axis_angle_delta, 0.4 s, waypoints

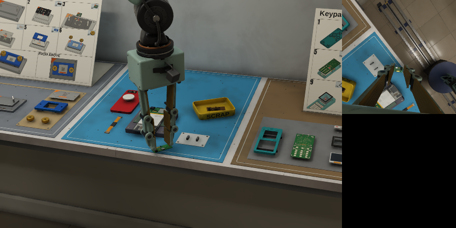R 681 344 43, 0 0 -100, -70 -71 0, 36. Camera 1147 -842 796, -30 83 -47, 95 32 -4

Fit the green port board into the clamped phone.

position: 0.0 0.0 -1.7; rotation: -0.56 -0.75 -0.36 0.1
